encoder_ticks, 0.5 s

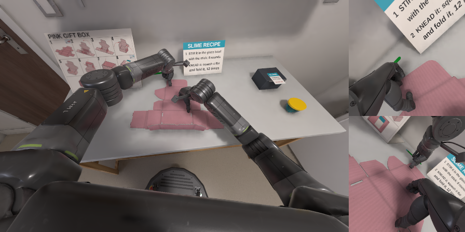R joints 46 15 -50 101 24 -82 30, 506 -4 816, 1 1 -100, 91 42 2, 87, tips 14 -6 124, 21 98 126, 4 94 124, -13 98 122, -27 96 106. L joints 82 10 -89 46 60 -60 49, 680 95 800, -13 -1 -99, -99 -9 13, 28, tips 17 -18 106, 16 -78 107, 6 -44 74, -10 -40 66, -21 -39 60. Torso joints 252. Base. Head 6 54. Camera 100 7 1327, 53 6 -85, 10 -99 -1
2567,2219,1485,3197,2320,1119,2390,87,14,-6,124,21,98,126,4,94,124,-13,98,122,-27,96,106,2978,2167,1037,2573,2728,1369,2608,28,17,-18,106,16,-78,107,6,-44,74,-10,-40,66,-21,-39,60,252,0,0,2048,2115,2659

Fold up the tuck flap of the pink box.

2549,2225,1477,3190,2311,1140,2389,85,16,0,126,21,98,126,4,101,126,-13,98,122,-27,98,106,2986,2257,975,2799,2561,1388,2827,16,17,-18,107,17,-71,107,6,-44,74,-10,-40,66,-21,-39,60,252,0,0,2048,2115,2659
